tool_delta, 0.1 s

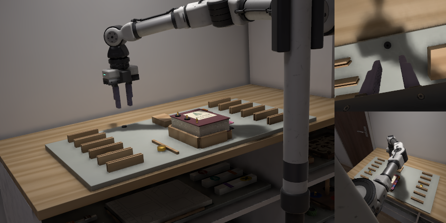R -172 318 1354, 0 100 0, 84 0 54, 32. Base. Camera 418, -2 26 97, 100 8 0

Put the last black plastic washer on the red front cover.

R510497514500501515500 B500500500
